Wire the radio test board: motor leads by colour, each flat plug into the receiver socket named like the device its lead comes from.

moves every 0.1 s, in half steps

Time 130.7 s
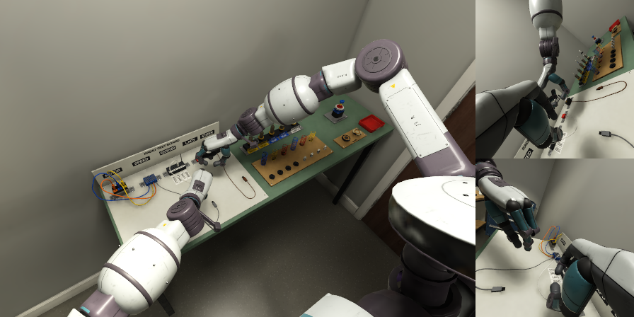C550 R484714421478596481403476491009t524538634i526579635m509554593e603596417 L478707390480584550469543415009t521463653i523421655m509445593e428652241

R494510462491478484500e452498484 L535506470505518532500
R494514464492480486500e459504486 L535512470503518532500
R493514467492480486500e458512489 L533512470503518532500
R492510469492480486500e456516489 L531510471505516532500
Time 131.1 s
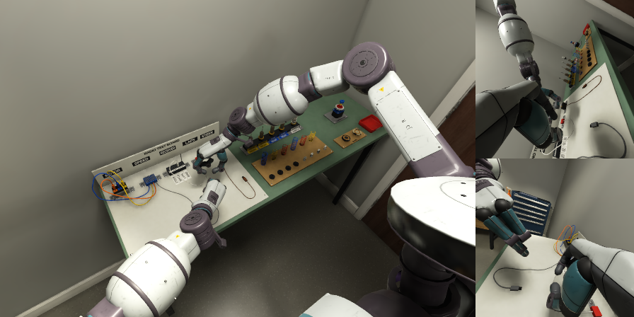C550 R483717413493596472404486477009t524538634i526579635m509554593e594597414 L485709384467575557448536423009t521463653i523422655m509445593e428652238

R494514469492480486500e458522491 L529514471505516532500
R495524468492480486500e459532493 L529520471503518532500
R492522471492480486500e461536492 L528518474503518534500e500502500
R493524475492480486500e462540492 L527520476505518534500
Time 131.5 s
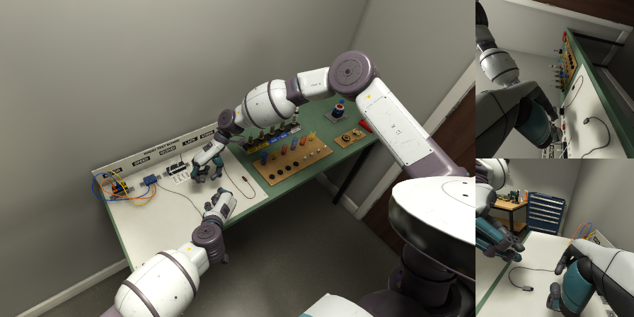C550 R482721406508594467407495463009t524538634i526579635m509554593e585603412 L491712378457563564431523432009t521463653i523422655m509445593e428653237

R494526477492480488500e464550495 L525524477505516532500
R495530481495486491500e478552502 L525532477503516528500
R497536482496492493500e491550505 L521536480503514526500
R496524493e499534504 L511530489502508516500
